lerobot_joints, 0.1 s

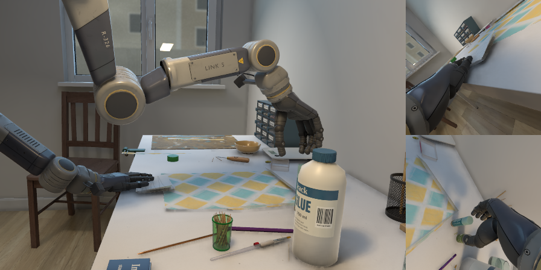R joints -10 30 45 81 -20 -67 -18, 541 -399 897, -9 -14 -99, 93 -35 -4, 56, tips 15 12 124, 21 82 125, 4 83 125, -13 83 122, -28 85 109. L joints 2 -8 -45 56 78 40 -59, 387 22 685, 45 -1 -89, -89 3 -45, 29, tips 52 -105 75, 27 -144 97, 4 -153 102, -18 -145 98, -40 -125 83. Torso joints 670. Camera -161 -682 1071, 77 61 -20, 63 -78 2
{"right_j1.pos": -10.1, "right_j2.pos": 30.4, "right_j3.pos": 44.5, "right_j4.pos": 80.8, "right_j5.pos": -20.1, "right_j6.pos": -66.6, "right_j7.pos": -17.8, "right_grip.pos": 58, "right_thumb_x.pos": 14.8, "right_thumb_y.pos": 11.6, "right_thumb_z.pos": 124.4, "right_index_x.pos": 20.7, "right_index_y.pos": 81.9, "right_index_z.pos": 125.4, "right_middle_x.pos": 3.9, "right_middle_y.pos": 82.6, "right_middle_z.pos": 125.1, "right_ring_x.pos": -12.6, "right_ring_y.pos": 83.3, "right_ring_z.pos": 121.8, "right_little_x.pos": -27.8, "right_little_y.pos": 85.1, "right_little_z.pos": 109.1, "left_j1.pos": 1.8, "left_j2.pos": -7.5, "left_j3.pos": -45.2, "left_j4.pos": 55.5, "left_j5.pos": 78.0, "left_j6.pos": 40.2, "left_j7.pos": -58.8, "left_grip.pos": 30, "left_thumb_x.pos": 51.7, "left_thumb_y.pos": -105.0, "left_thumb_z.pos": 74.6, "left_index_x.pos": 26.6, "left_index_y.pos": -143.8, "left_index_z.pos": 97.0, "left_middle_x.pos": 4.2, "left_middle_y.pos": -153.5, "left_middle_z.pos": 101.9, "left_ring_x.pos": -18.0, "left_ring_y.pos": -144.8, "left_ring_z.pos": 97.6, "left_little_x.pos": -39.8, "left_little_y.pos": -124.7, "left_little_z.pos": 83.3, "t1.pos": 670.3}

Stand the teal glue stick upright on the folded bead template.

{"right_j1.pos": -9.3, "right_j2.pos": 33.7, "right_j3.pos": 44.3, "right_j4.pos": 76.8, "right_j5.pos": -27.6, "right_j6.pos": -63.6, "right_j7.pos": -9.6, "right_grip.pos": 58, "right_thumb_x.pos": 14.9, "right_thumb_y.pos": 11.3, "right_thumb_z.pos": 124.5, "right_index_x.pos": 20.7, "right_index_y.pos": 82.0, "right_index_z.pos": 125.4, "right_middle_x.pos": 3.9, "right_middle_y.pos": 82.7, "right_middle_z.pos": 125.1, "right_ring_x.pos": -12.6, "right_ring_y.pos": 83.1, "right_ring_z.pos": 121.7, "right_little_x.pos": -28.0, "right_little_y.pos": 85.6, "right_little_z.pos": 108.8, "left_j1.pos": 2.0, "left_j2.pos": -7.6, "left_j3.pos": -45.2, "left_j4.pos": 55.6, "left_j5.pos": 78.8, "left_j6.pos": 39.6, "left_j7.pos": -59.6, "left_grip.pos": 28, "left_thumb_x.pos": 50.8, "left_thumb_y.pos": -105.1, "left_thumb_z.pos": 75.1, "left_index_x.pos": 26.7, "left_index_y.pos": -143.1, "left_index_z.pos": 97.8, "left_middle_x.pos": 4.3, "left_middle_y.pos": -151.4, "left_middle_z.pos": 104.5, "left_ring_x.pos": -17.9, "left_ring_y.pos": -144.2, "left_ring_z.pos": 98.3, "left_little_x.pos": -39.8, "left_little_y.pos": -123.9, "left_little_z.pos": 83.6, "t1.pos": 670.1}
